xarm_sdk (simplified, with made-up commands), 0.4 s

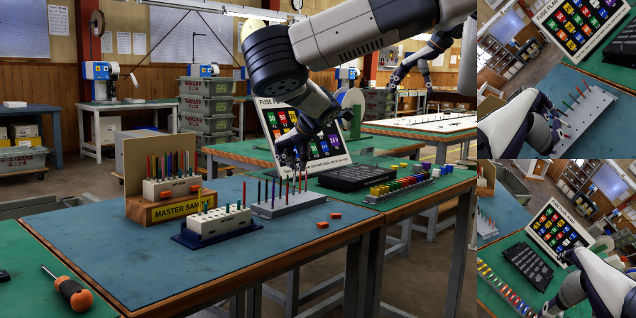R 356 -471 322, 0 0 -100, 100 0 0, 96, tips 15 -12 123, 21 106 124, 4 106 125, -13 107 122, -28 104 102. L 523 -33 108, 7 -4 -100, -90 42 -8, 0, tips 17 -37 106, 19 -53 108, 7 -44 67, -10 -40 60, -21 -39 54. Base. Camera -24 963 372, 58 -79 -20, -80 -59 2
right.set_servo_cartesian([356.2, -471.3, 321.6, -180.0, 0.0, 89.9])
right.set_gripper_position(850)
right.move_thumb(14.9, -12.0, 123.1)
right.move_index(21.1, 105.6, 124.2)
right.move_middle(3.9, 106.3, 125.3)
right.move_ring(-12.6, 106.7, 121.6)
right.move_little(-28.1, 104.4, 102.2)
left.set_servo_cartesian([522.7, -33.2, 107.8, -175.2, -0.2, -115.2])
left.set_gripper_position(0)
left.move_thumb(17.5, -37.0, 105.8)
left.move_index(19.0, -53.1, 107.5)
left.move_middle(6.7, -44.0, 67.4)
left.move_ring(-9.6, -40.2, 59.7)
left.move_little(-20.9, -39.3, 54.0)
base.move(0.0, 0.0, 0.0)

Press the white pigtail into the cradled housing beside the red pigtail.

right.set_servo_cartesian([356.1, -471.2, 321.6, -180.0, 0.0, 89.9])
left.set_servo_cartesian([536.7, 22.1, 164.9, -175.2, -0.1, -115.3])
left.move_thumb(19.9, -51.6, 97.3)
left.move_index(22.1, -40.1, 99.0)
left.move_middle(6.7, -44.0, 63.5)
left.move_ring(-10.1, -41.6, 56.5)
left.move_little(-21.1, -40.6, 51.4)
base.move(0.0, -0.1, 0.0)
